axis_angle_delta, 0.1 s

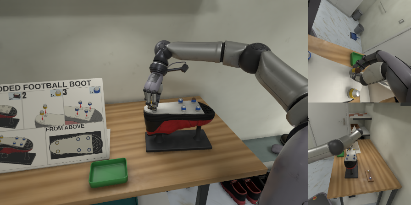R 525 -110 186, 0 0 -100, -32 95 0, 10, tips 13 29 104, 20 51 106, 4 51 106, -8 36 47. Base. Camera 101 303 510, 64 -61 -47, -70 -72 0

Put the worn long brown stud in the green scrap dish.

position: 0.0 0.0 0.2; rotation: 0.00 0.00 1.00 16.5; gripper: 0.0; thumb: 0.1 1.3 -0.4; index: -0.1 -0.7 -0.2; middle: 0.0 -0.8 -0.3; ring: 0.0 -0.1 0.0
base: 0.0 0.0 0.0
